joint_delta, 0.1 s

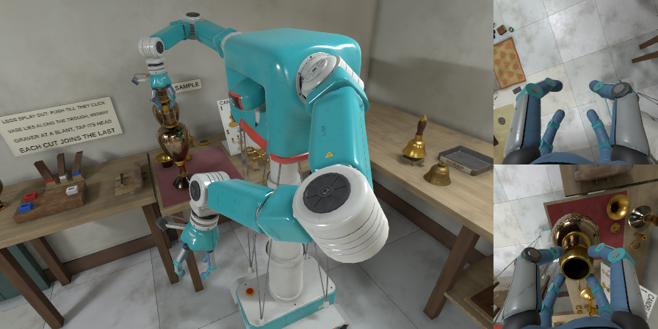R joints 71 97 -68 130 100 -81 -166, 331 -372 390, 1 0 -100, -81 -59 -1, 51, tips 0 -32 123, 32 0 123, 0 32 123, -32 0 123. L joints 49 68 -74 126 -135 69 14, 393 283 204, 34 -1 -94, 42 -90 16, 56, tips 0 35 123, 34 0 123, 0 -34 123, -34 0 123. Torso joints 596. Base. Camera 391 737 735, -27 -80 -53, -92 37 -9

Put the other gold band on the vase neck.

R500500500500500499502499t500501500i498500500m500498500r502500500 L500500500500500500500501t500500500i500500500m500500500r500500500
